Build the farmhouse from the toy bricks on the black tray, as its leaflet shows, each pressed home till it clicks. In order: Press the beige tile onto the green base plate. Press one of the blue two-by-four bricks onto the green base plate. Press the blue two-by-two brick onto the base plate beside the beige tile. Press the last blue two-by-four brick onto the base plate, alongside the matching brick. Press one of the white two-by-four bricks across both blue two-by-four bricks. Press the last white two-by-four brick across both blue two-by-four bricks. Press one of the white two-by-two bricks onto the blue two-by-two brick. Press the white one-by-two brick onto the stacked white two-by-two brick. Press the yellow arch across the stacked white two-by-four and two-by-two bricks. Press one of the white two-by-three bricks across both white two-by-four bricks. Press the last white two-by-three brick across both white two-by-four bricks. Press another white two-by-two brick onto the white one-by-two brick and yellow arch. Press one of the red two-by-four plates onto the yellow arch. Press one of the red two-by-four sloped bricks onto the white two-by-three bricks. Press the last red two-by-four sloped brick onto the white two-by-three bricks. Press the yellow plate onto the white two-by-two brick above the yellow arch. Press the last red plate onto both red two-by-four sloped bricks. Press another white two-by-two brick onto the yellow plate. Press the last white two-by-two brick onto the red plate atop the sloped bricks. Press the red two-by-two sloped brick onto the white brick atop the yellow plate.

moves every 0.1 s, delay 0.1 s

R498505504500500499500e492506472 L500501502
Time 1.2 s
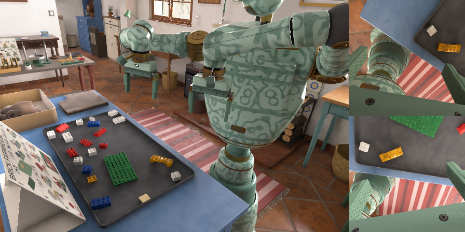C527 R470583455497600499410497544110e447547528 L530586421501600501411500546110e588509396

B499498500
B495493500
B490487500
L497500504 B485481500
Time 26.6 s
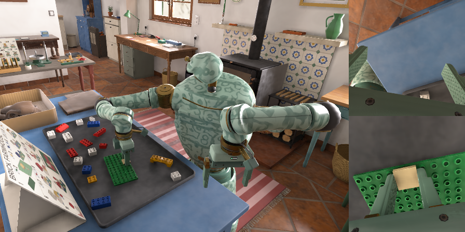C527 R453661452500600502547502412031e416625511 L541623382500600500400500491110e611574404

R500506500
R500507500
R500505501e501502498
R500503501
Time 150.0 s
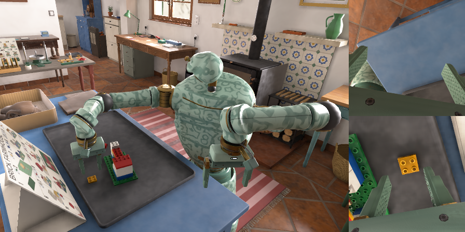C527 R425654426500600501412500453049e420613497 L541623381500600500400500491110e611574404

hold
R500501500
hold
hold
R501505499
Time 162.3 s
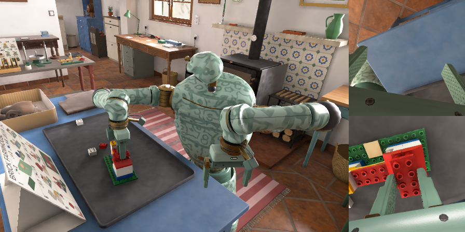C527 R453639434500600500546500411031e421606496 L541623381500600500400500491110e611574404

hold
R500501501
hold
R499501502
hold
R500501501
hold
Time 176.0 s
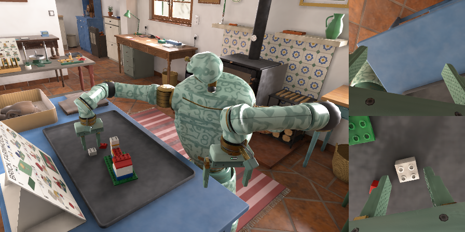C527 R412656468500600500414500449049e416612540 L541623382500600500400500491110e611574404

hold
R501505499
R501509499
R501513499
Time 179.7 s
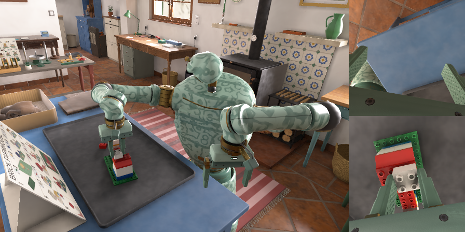C527 R450637432500600500411500454030e421600497 L541623381500600500400500491110e611574404

R500505501
R500505501
R500507501
R500509500
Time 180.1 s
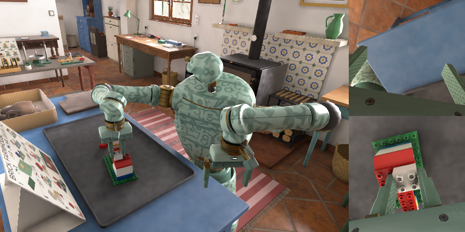C527 R450639432500600500411500454030e421601497 L541623382500600500400500491110e611574404

R500512500501500500500
R500512500
R500512501
R500511501
R500507501
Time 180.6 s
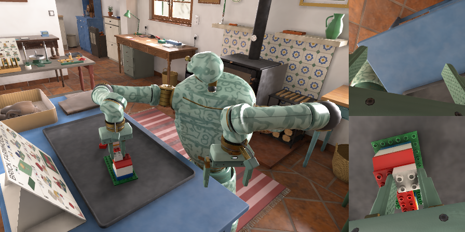C527 R450640432499600500411499454030e421601497 L542623382500600500400500491110e611574404

R500503501
R500502501
hold
hold
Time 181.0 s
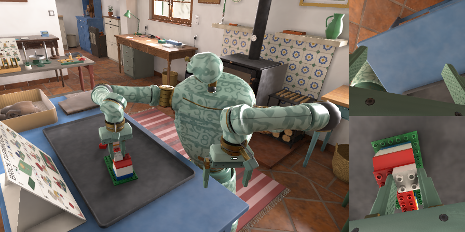C527 R450640432499600500411500454030e421601497 L541624381500600500400500491110e611574404

hold
R501502500500500500510
R501502500500500500508
hold
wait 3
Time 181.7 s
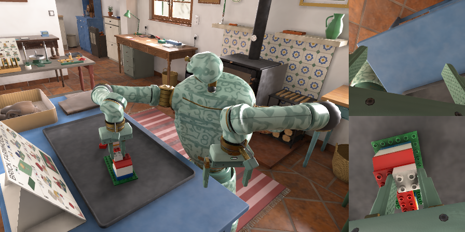C527 R450640432499600500411499454031e421601497 L541623382500600500400500491110e611574404

hold
hold
R500499501
R500491501
R500482501
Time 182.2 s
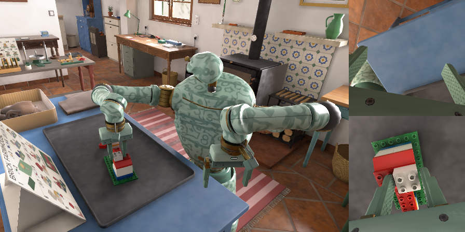C527 R450640432499600500411500454038e421601497 L541623381500600500400500491110e611574404

R499479503500501500500
R497480507500502500511
R494484513500504500500
R491486518500505500500
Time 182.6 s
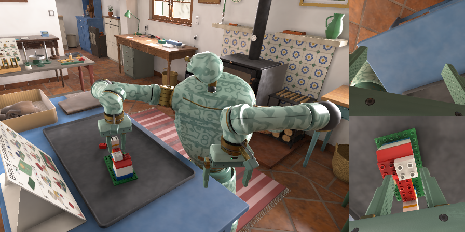C527 R449631434499600500411500455047e422596498 L541623381500600500400500491110e611574404

R489488522500506500500
R488491524500506500500
R488494524500507500500
R487495524501507500500
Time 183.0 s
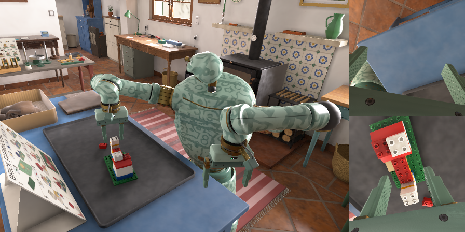C527 R443626443499600500407499464049e419592510 L541623381500600500400500491110e611574404

R487497524501506500500
R488500524500506500500
R488503524500506500500
R488505524500506500500
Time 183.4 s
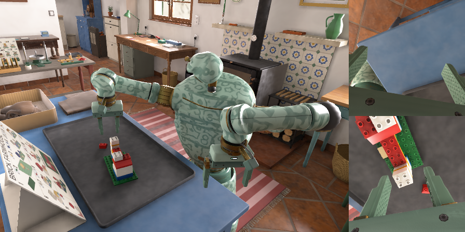C527 R438624452499600500404499472049e418593518 L541623381500600500400500491110e611574404

R487508524500507500500
R487512524501507500500
R488516524501506500500
R488519524500506500500
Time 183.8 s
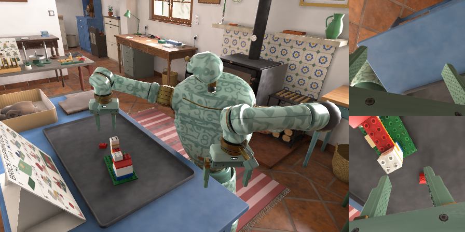C527 R432627462500600500402500482049e416596529 L541623382500600500400500491110e611574404

R487524524500506500500
R487528524500506500500
R487531524500507500500
R488532524500507500500
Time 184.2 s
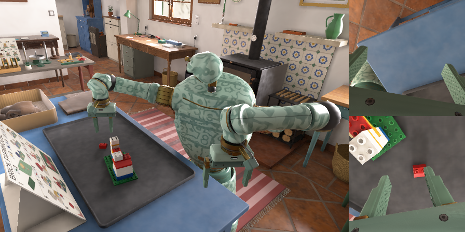C527 R426637472500600500400500490049e416604541 L541623382500600500400500491110e611574404

R490532521500506500500
R492531516500505500500
R494528511
R496523507500502500500
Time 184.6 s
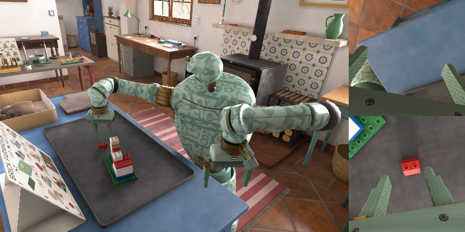C527 R421650480500600500400500500049e419611552 L541623382500600500400500491110e611574404

R498513504
R500505502
hold
hold
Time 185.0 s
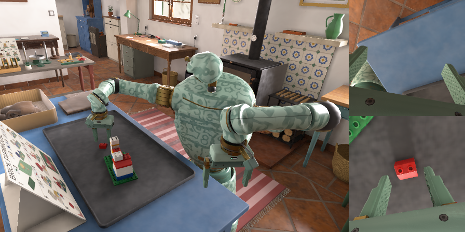C527 R420656482500600500400500501049e420612554 L541623382500600500400500491110e611574404

R500505500
R500510500
R501513500
R501513500500499500500
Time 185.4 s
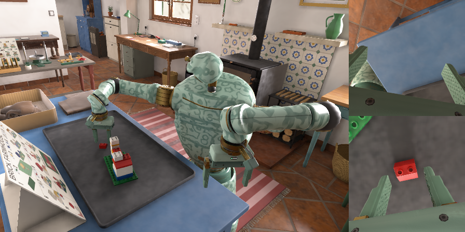C527 R420658482500600500400500501049e420613555 L541623382500600500400500491110e611574404

R500510500
R500507500500500500460
R500504500500500500460
R501502500500500500466
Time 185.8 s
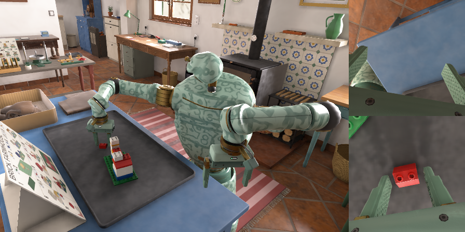C527 R420662482500600500400500501031e420613555 L541623382500600500400500491110e611574404

hold
hold
R500499501
R501495500500501500500
R502482498500504500500
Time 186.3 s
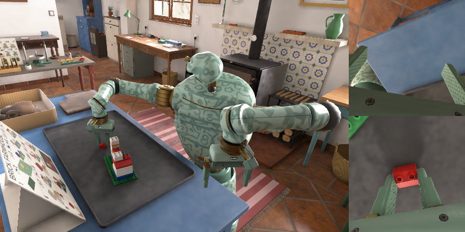C527 R420662482500600500400500501030e420613555 L541623382500600500400500491110e611574404

R505468494500508500500
R510458488500516500500
R514453483500523500500
R516452480500526500500
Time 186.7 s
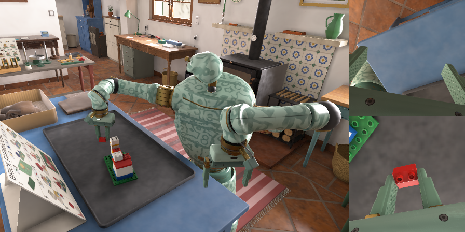C527 R423649479500600500401500514030e418610551 L541623382500600500400500491110e611574404

R517456478500527499500
R518466477500527499500
R518477477500527499500e500472473
R518489477500527500500
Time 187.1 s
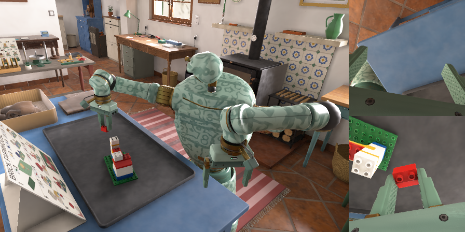C527 R430631471500600500414500551030e416601538 L541623382500600500400500491110e611574404

R518496478500527500500
R515503480499525500500
R512508484499521500500
R509511490499515499500
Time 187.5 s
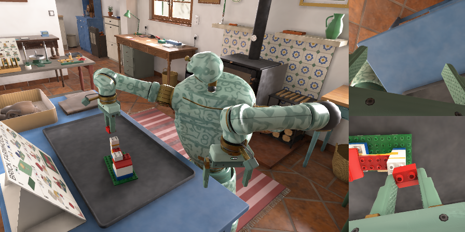C527 R438628461499600501444499583030e417593527 L541624381500600500400500491110e611574404

R505511494499509499500
R502507497499505500500
hold
R501501501500500500500
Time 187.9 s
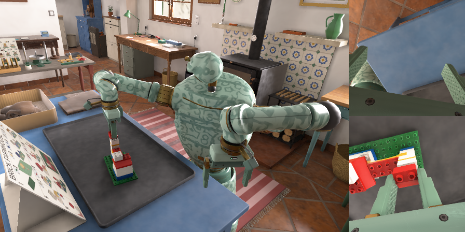C527 R440632458500600500455500589030e417593525 L541623381500600500400500491110e611574404

hold
hold
R501502502
R501504504
